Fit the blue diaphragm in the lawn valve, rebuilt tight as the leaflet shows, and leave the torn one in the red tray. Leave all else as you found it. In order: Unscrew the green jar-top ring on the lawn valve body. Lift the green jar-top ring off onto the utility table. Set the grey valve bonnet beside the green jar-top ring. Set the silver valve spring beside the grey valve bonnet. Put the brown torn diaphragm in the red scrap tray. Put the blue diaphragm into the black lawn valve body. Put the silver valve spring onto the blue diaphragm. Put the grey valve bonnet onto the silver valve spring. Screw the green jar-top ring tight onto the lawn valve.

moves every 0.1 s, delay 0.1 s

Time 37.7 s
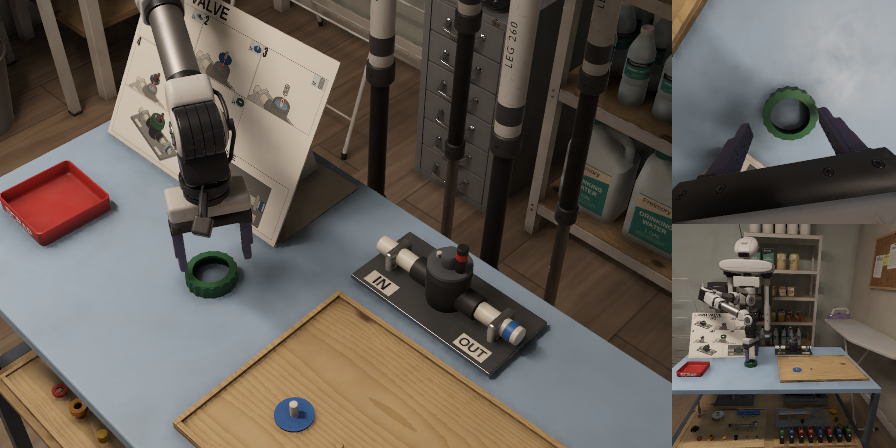C543 R459743487501600497404500473075e439658572

R547475492493503498463
R551481492492503498500
R553483493492503498500
R554485493492502498500
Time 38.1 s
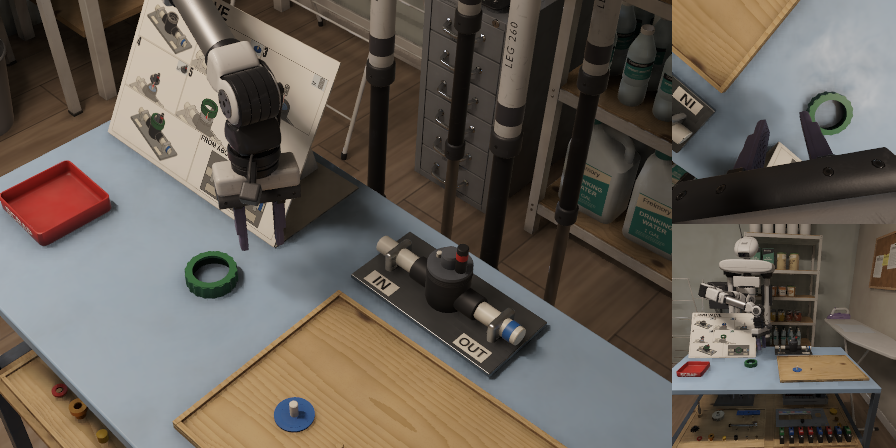C543 R478733485502599486403499477032e440653572

R554486492492502498500e504496483
R554486492492502498500e505496480
R554486492493503498500e506496476
R554486492492503498500
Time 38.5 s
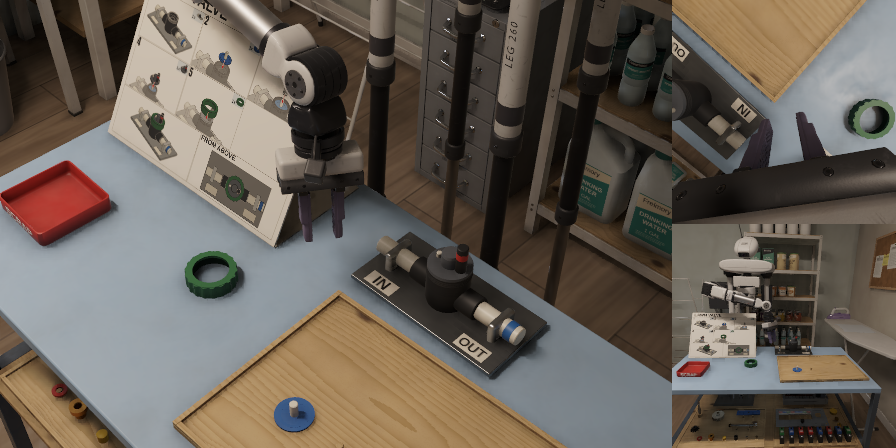C543 R499727482504597476402499480031e442650566

R554487492492503498500
R553486492492502499500
R553486492493502499500
R554487492492502498500
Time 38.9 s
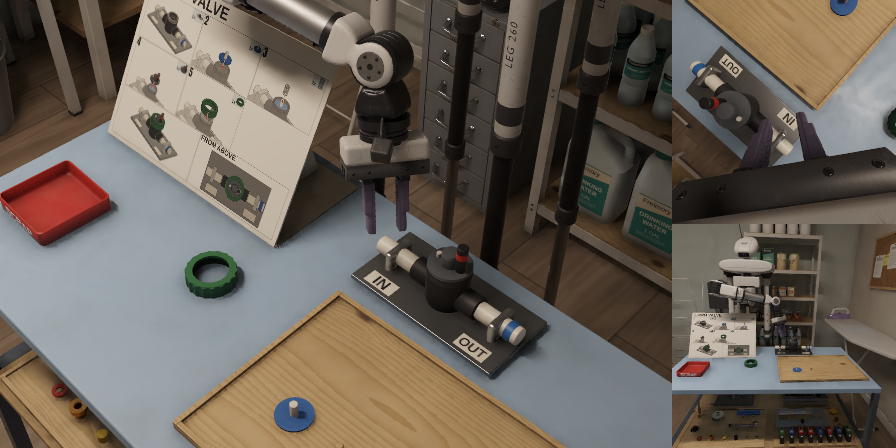C543 R521721479504594465401499484031e446647553

R553489492492503498500
R544493492493502498500
R533497492495502499500
R518500495
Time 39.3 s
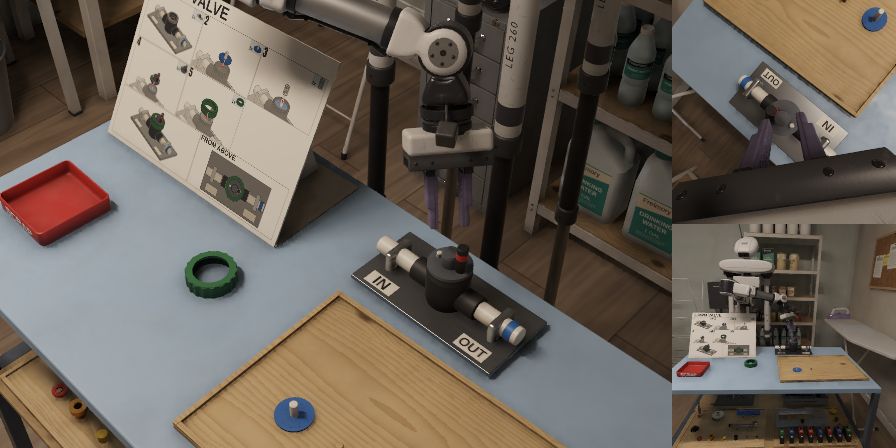C543 R540717476505590456401500488031e455645538

hold
hold
hold
hold
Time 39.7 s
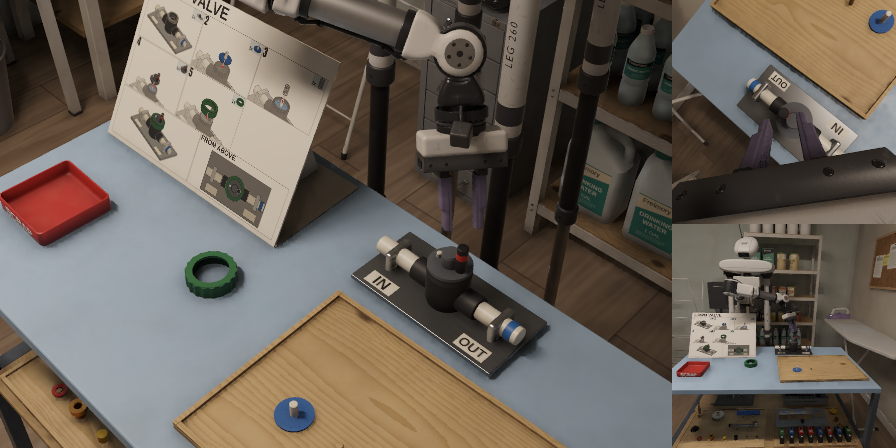C543 R543717476505589455401500489031e458645533

R500509495
R501518491
R501523488
R501521490
